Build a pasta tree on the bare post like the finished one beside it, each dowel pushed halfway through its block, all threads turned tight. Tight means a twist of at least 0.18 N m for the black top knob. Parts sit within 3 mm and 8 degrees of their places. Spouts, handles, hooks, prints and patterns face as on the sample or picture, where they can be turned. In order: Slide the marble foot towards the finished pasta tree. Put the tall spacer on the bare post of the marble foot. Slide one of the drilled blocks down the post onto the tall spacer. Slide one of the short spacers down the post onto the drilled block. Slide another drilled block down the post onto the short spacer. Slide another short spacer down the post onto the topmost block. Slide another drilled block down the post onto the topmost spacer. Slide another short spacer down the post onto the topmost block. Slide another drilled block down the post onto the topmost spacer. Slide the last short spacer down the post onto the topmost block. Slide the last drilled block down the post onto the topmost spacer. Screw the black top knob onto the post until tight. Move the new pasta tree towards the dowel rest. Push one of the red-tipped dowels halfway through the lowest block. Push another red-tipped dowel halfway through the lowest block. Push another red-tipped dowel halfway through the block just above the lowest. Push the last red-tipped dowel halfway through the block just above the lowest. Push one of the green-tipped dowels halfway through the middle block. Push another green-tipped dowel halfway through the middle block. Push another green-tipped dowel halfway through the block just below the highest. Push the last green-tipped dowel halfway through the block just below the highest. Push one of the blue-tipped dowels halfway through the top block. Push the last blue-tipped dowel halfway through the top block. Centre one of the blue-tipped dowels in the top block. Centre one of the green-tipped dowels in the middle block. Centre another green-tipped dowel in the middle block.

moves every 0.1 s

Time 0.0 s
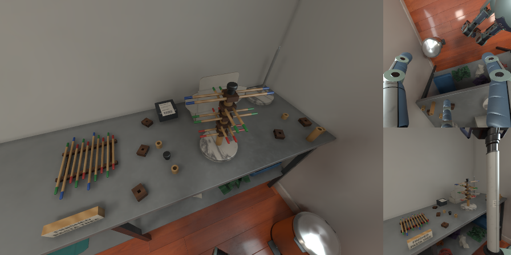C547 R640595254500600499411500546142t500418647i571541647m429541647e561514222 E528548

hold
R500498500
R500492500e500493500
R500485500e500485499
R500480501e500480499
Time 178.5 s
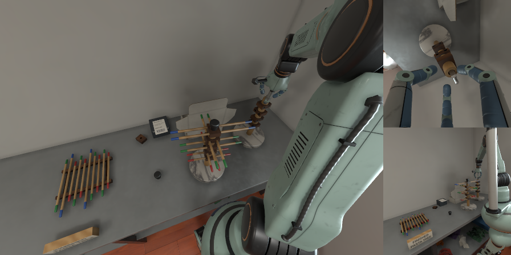C550 R589608385514595526546470584045t500469647i527515647m473515647e554517293 E478550

R476489480498496500500
R468502490498493499500
R468510498498492499500
R477512503498494500500
R487509503498496500500
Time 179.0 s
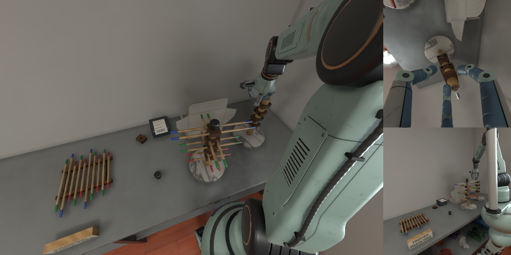C550 R575610382512596525536473589046t500469647i527515647m473515647e549515288 E478550

R495505501
hold
hold
hold
B500502500
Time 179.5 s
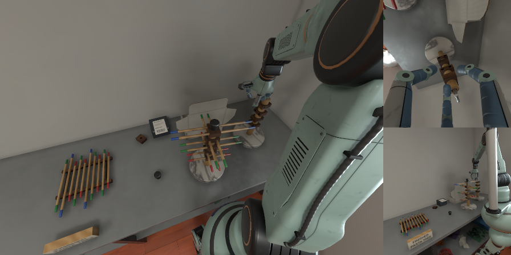C550 R574611382512596524535473590046t500469647i527515647m473515647e549515289 E478550

B500509500
B500517499
B500524499
B500527499
B500525499
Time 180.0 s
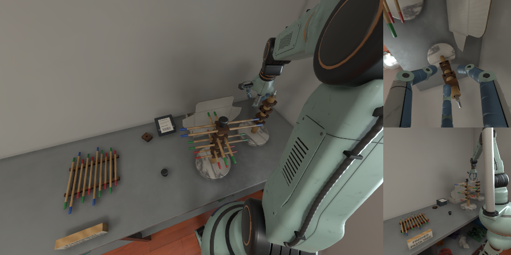C550 R574611382512596524535473590046t500469647i527515647m473515647e551515290 E478550

B500518499
B500509499
hold
hold
hold
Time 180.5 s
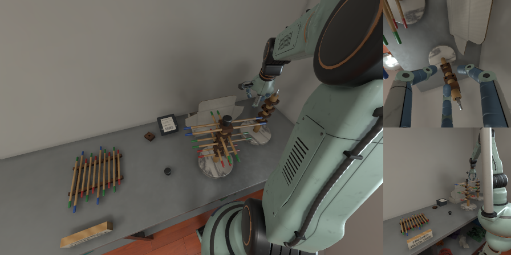C550 R574611382512596524535473590046t500469647i527515647m473515647e549515289 E478550

hold
hold
hold
hold
R490499502499498500500t500492500i507504500m493504500
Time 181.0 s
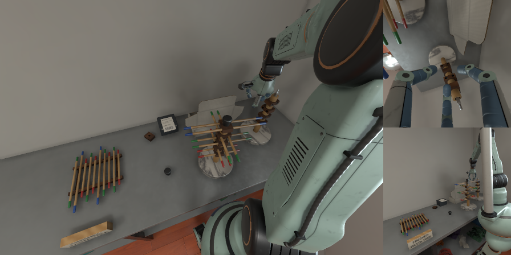C550 R574611382512596524535473590046t500469647i527515647m473515647e549515289 E478550

R477499504499495500500
R464498506498493499500
R454497507498492499500
R448496506498493500500m499501500
R446496504498494500500
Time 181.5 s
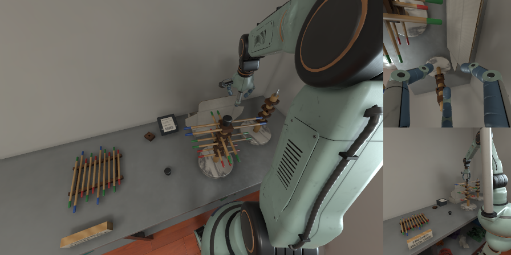C550 R551609385511597522523476594061t500461647i534519647m466519647e544516290 E478550

R446496503499494500500
R446497502499494500500
R447497502498493500500
R447497504498492500500
R447498506498489500500
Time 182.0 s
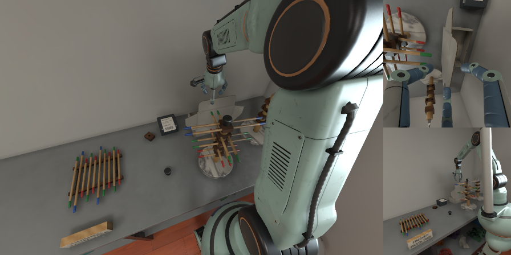C550 R521607386509597521510479597062t500461647i534519647m466519647e537517293 E478550

R447501506497486500500
R448506505496484501500
R449511504497484501500
R449516502497483500500
R450520499497483500500
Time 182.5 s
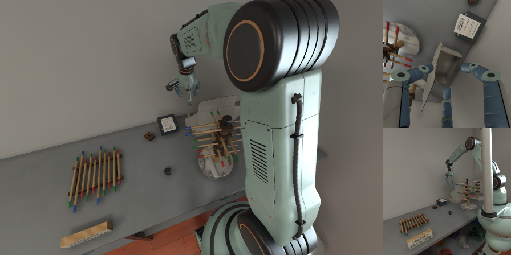C550 R493613388504599516480485597062t500461647i534519647m466519647e526523302 E478550

R452524497497484500500
R454527496498485501500
R457530495498486501500
R459533494498486501500
R460535494498487501500
